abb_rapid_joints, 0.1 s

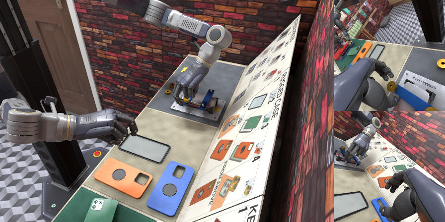R joints 55 -6 -33 116 57 -77 -61, 437 -139 142, 39 35 -85, 63 56 53, 37, tips 15 20 125, 24 73 125, 6 73 125, -10 40 66, -21 39 59. L joints 33 61 -71 55 92 -97 -104, 496 171 68, 0 0 -100, 56 83 0, 40, tips 16 -19 124, 24 -74 125, 6 -75 125, -10 -41 61, -22 -40 55. Torso joints 609. Base. Camera 755 -508 635, -34 67 -66, 91 42 -3
T_ROB_R: MoveAbsJ [55.3,-6.4,-32.7,116.4,57.3,-76.9,-61.0], vmax, fine, tool0;
T_ROB_R: g_MoveTo 37.4;
T_ROB_R: Set_thumb [15.2,20.2,124.7];
T_ROB_R: Set_index [23.7,72.7,125.2];
T_ROB_R: Set_middle [6.0,72.6,125.2];
T_ROB_R: Set_ring [-9.7,40.1,66.4];
T_ROB_R: Set_little [-21.0,38.7,59.4];
T_ROB_L: MoveAbsJ [32.8,61.3,-71.4,55.0,92.0,-96.9,-104.3], vmax, fine, tool0;
T_ROB_L: g_MoveTo 40.2;
T_ROB_L: Set_thumb [15.9,-19.2,124.2];
T_ROB_L: Set_index [23.9,-73.8,125.4];
T_ROB_L: Set_middle [6.2,-75.0,125.3];
T_ROB_L: Set_ring [-10.1,-41.0,60.7];
T_ROB_L: Set_little [-21.8,-39.9,54.7];
Set_torso [608.8];
Set_base [0.0,0.0,0.0];

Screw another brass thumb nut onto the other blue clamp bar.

T_ROB_R: MoveAbsJ [55.4,-6.5,-32.6,116.4,57.3,-76.9,-61.2], vmax, fine, tool0;
T_ROB_R: g_MoveTo 37.1;
T_ROB_R: Set_thumb [15.3,20.3,124.7];
T_ROB_R: Set_ring [-9.8,40.9,66.0];
T_ROB_R: Set_little [-20.7,38.8,59.4];
T_ROB_L: MoveAbsJ [33.9,62.1,-71.2,57.2,92.9,-97.6,-102.0], vmax, fine, tool0;
T_ROB_L: g_MoveTo 40.7;
T_ROB_L: Set_thumb [16.0,-19.3,124.2];
T_ROB_L: Set_index [23.9,-73.3,125.3];
T_ROB_L: Set_middle [5.8,-74.6,125.2];
T_ROB_L: Set_ring [-9.9,-40.2,65.4];
T_ROB_L: Set_little [-20.7,-39.6,59.2];
Set_base [0.1,0.0,0.0];
